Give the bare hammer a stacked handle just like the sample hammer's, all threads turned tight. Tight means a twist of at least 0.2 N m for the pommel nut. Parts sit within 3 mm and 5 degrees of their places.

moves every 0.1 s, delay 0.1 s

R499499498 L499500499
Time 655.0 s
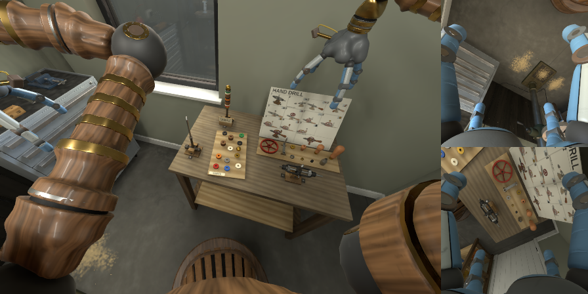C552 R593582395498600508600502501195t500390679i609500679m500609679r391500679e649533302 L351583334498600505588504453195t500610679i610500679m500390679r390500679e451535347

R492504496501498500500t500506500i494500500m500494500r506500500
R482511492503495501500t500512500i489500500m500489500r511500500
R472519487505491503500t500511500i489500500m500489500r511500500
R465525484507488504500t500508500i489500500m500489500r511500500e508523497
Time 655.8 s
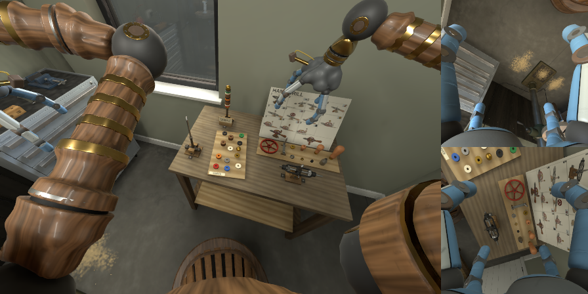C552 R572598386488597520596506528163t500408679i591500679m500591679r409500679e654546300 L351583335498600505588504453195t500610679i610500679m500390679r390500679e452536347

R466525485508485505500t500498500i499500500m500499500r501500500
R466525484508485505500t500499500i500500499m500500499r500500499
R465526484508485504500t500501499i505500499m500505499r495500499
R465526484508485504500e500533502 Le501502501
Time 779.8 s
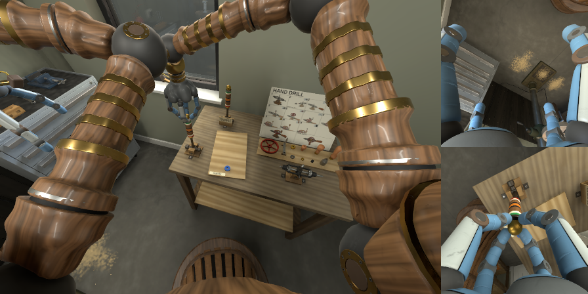C552 R455622397500600500599500510026t500479679i522501679m500525680r477500679e543514352 L351583334498600505588504453195t500610679i610500679m500390679r390500679e453535347

R502500499500460500500t500494500m500505499r496500500e522552522
R502500499500452500500i502499501m500502500e521563522
R502500500500451500500m500499500r499500500e514563518
R501500499500452500500
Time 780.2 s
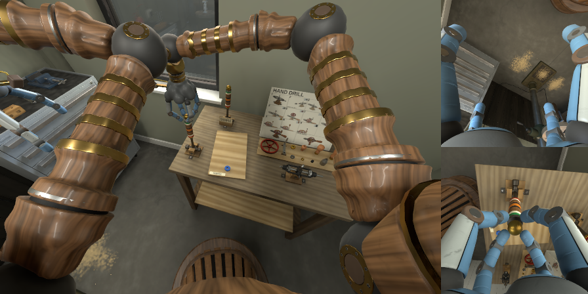C552 R455622397500600500579500562037t500473679i528500679m500529678r473500678e552534360 L351584334498600505588504453195t500610679i610500679m500390679r390500679e453535347

R501500499501453500500
R500499498501453500500
R500499498500453500500
R501499499500453500500e498507501
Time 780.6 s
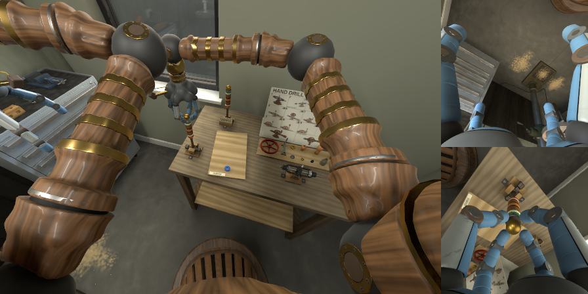C552 R456622397500600500518500598035t500473679i527500679m500528678r473500678e555546363 L351584334498600505588504453195t500610679i610500679m500390679r390500679e453535347

R501500500500453500500
R501499499500453499500
R501499498500453500500e498507501
R501499498500453500500
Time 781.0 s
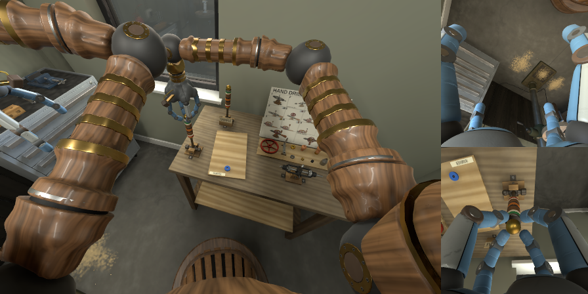C552 R456622397500600500449500586035t500473679i527500679m500528678r473500678e555549364 L351583334498600505588504453195t500610679i610500679m500390679r390500679e452535347

R501499499501453500500e497506501
R501500499501453500500
R501499499500453500500e497506501
R501499499500453500500
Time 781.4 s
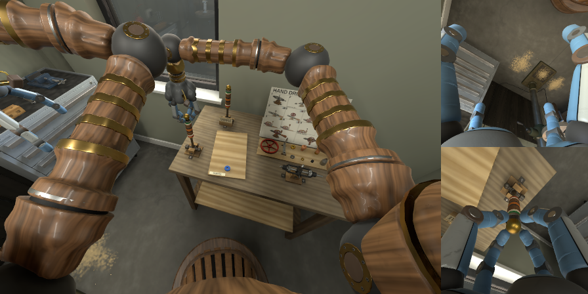C552 R455622397500600500405500531035t500473679i527500679m500528678r473500678e555551364 L351583334498600505588504453195t500610679i610500679m500390679r390500679e453535347

R501499499500452500500e499504500
R501500499500452500500
R501499499501453500500e496505501
R501499499501453500500
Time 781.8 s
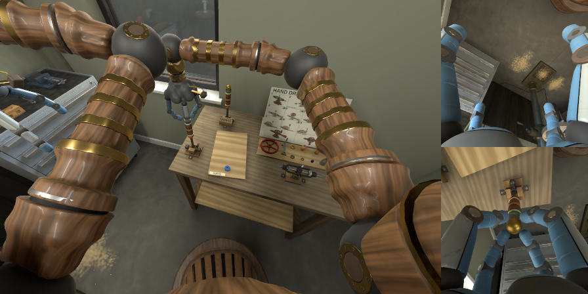C552 R455622397500600500408500460035t500473679i527500679m500528678r473500678e555553364 L351583334498600505588504453195t500610679i610500679m500390679r390500679e453535347

R501499499500453500500e499504500
R501499498500453500500
R501499498501453500500e499503500
R501500499500453500500
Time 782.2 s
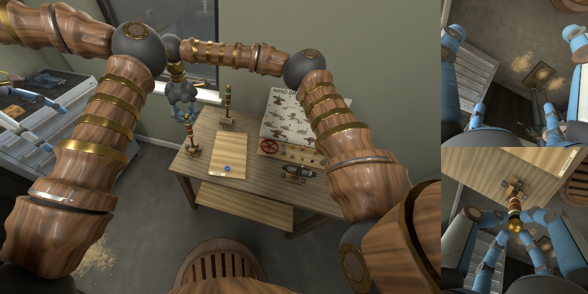C552 R455622397500600500457500410035t500473679i527500679m500528678r473500678e555554364 L351584334498600505588504453195t500610679i610500679m500390679r390500679e453535347

R501499499500453500500e499505500
R501499499500453500500
R501499499501453500500e499503500
R501499499500454500500
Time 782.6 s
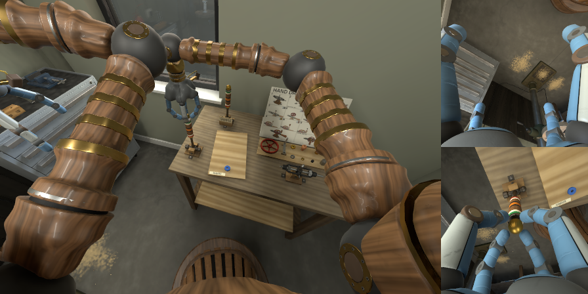C552 R456621397500600500528500404035t500473679i527500679m500528678r473500678e555555364 L351583334498600505588504453195t500610679i610500679m500390679r390500679e452535347

R501499499500459500500
R501500499500467500500e499503500
R501499499500481500500
hold
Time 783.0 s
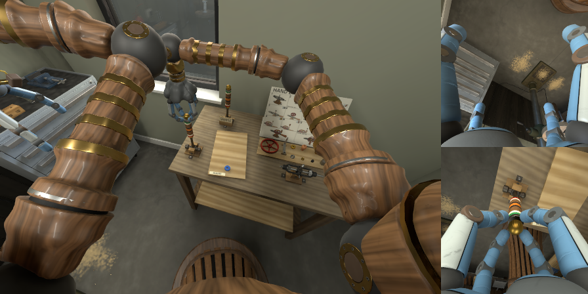C552 R455622397500600500578500438035t500473679i527500679m500528678r473500678e555556364 L351583334498600505588504453195t500610679i610500679m500390679r390500679e452535347

R501499498
hold
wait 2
R502499499
hold
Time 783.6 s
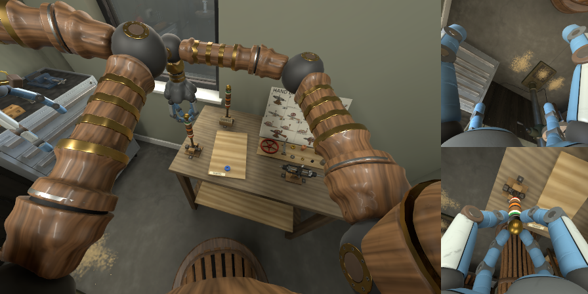C552 R456622397500600500581500442035t500473679i527500679m500528678r473500678e555556365 L351583334498600505588504453195t500610679i610500679m500390679r390500679e453535347

R502499499
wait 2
R501498499t500502500i497500500m500498501r502500501
R502497499501502501500t500505500i495500500m500496501r504500501
R502497498i494500500m500495500r505500500
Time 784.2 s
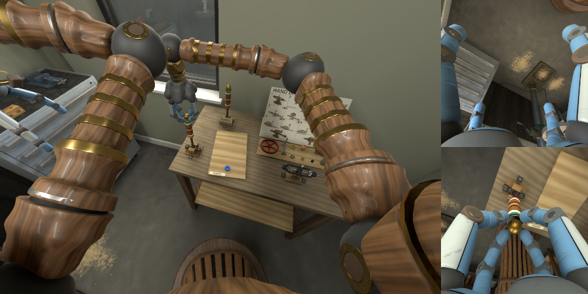C552 R456621397500600500581500441033t500474679i526500679m500527679r474500679e555556364 L351583334498600505588504453195t500610679i610500679m500390679r390500679e453535347

R502497498500503500500t500505500i494500500m500494500r506500500
R501498499500505500500t500505500i494500499m500494499r506500499
R501499499500509500500t500500499i499500500m500494500r503500500
R501499499500519500500t500502499i495500498m500497498r504499498
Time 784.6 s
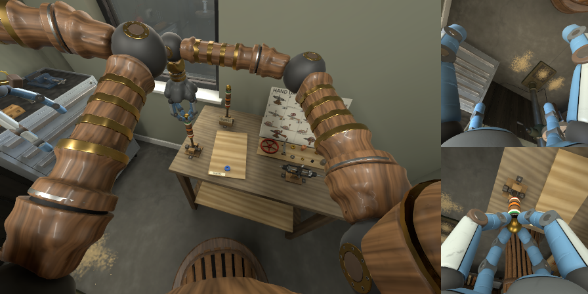C552 R456621397500600500577501436024t500478680i521500680m500522680r478501680e556556364 L351583334498600505588504453195t500610679i610500679m500390679r390500679e453535347

R501499499500529500500t500505497i491500495m500493495r508499495e497499500
R501499499500537500500t500509496i487501493m500489493r512499493
R501499499500543500500r512499494e497498500
R501498499500546500500m500490495
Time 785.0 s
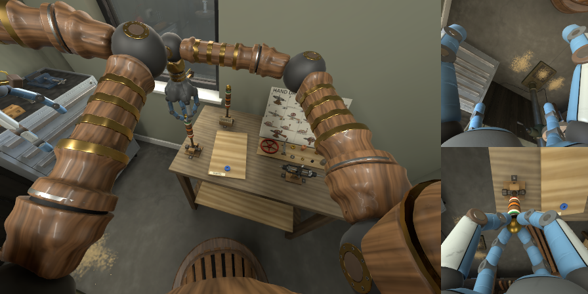C552 R456621397500600500539500408022t500479679i520500679m500521678r479501679e556555364 L351583334498600505588504453195t500610679i610500679m500390679r390500679e453535347

R501498499500546500500e497499500
R501499499500546500500t500507497e497498500
R501498499500547500500
R501498499500547501500e498497500
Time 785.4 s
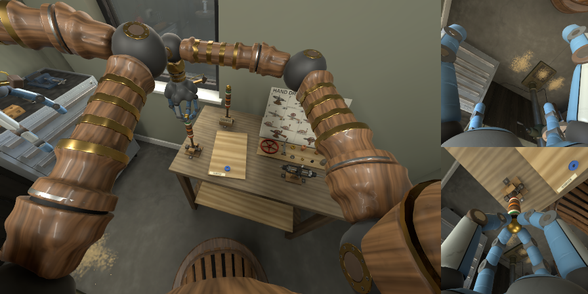C552 R456621396500600500470500405022t500479679i520500679m500521679r479501679e555554364 L351584334498600505588504453195t500610679i610500679m500390679r390500679e453535347

R501499499500546501500
R501498499500546500500e496498500
R501498499500546500500
R501499499500546500500e497498500
